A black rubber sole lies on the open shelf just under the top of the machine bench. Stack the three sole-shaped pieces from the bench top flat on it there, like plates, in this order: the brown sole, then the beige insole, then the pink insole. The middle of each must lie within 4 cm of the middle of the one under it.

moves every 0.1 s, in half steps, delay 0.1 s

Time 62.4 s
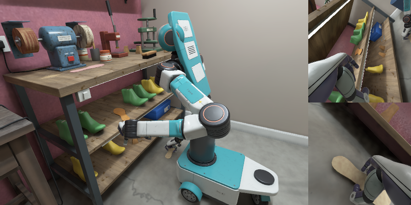C523 R522747543500600500407500537020t517520606i516578605m507532570r492528565l484531557e585629526 L453622432458588523505528404038t515491615i515413616m506464587r491469578l482467570e546568374

R501468503e504490434
R500470500e498490438
R502474501e496490450
R504486501e497494472
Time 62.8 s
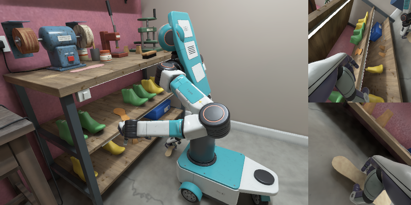C523 R522741543500600500407500537020t517520606i516578605m507532570r492528565l484531557e586627513 L453622432458588523505528404038t515491615i515413616m506464587r491469578l482467570e546568374

Re499498491
R501500498
hold
R500498500499498502500
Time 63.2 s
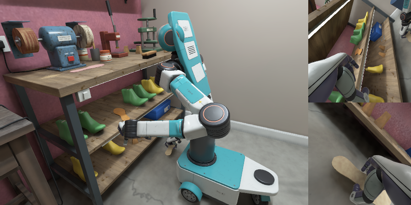C523 R522739543500600500407500537020t517520606i516578605m507532570r492528565l484531557e586626509 L453622432458588523505528404038t515491615i515413616m506464587r491469578l482467570e546568374

R499488502498492506500
R499478502495484509500
R502462501494476513500
R507448498493470514500i503485495
